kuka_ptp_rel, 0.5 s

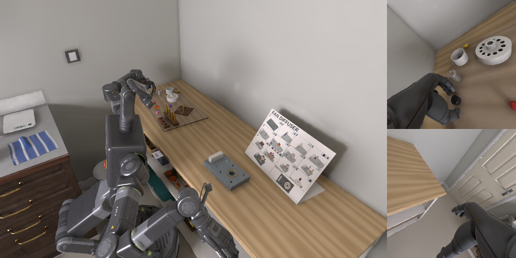R joints 119 111 -72 114 -109 97 -141, 299 -602 184, 0 0 -100, 70 -71 0, 96, tips 15 -12 123, 21 106 124, 4 106 125, -13 107 122, -28 104 102. L joints 100 106 -90 58 100 -54 -16, 269 832 36, 0 0 -100, -81 -59 0, 39, tips 15 -19 124, 24 -74 125, 7 -72 126, -10 -40 66, -22 -39 59. Torso joints 164. Base. Camera 90 -1040 1033, 22 78 -59, 96 -28 -1

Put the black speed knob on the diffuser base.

L: PTP_REL {A1 0.05, A2 0.07, A3 -0.97, A4 0.01, A5 0.62, A6 0.77, A7 -0.24}
L: GRIP(22.5)
L: SET_thumb({thumb_x 0.2, thumb_y -5.7, thumb_z 0.1})
L: SET_index({index_x 0.0, index_y 8.1, index_z 0.0})
L: SET_middle({middle_x 0.0, middle_y 9.9, middle_z 0.1})
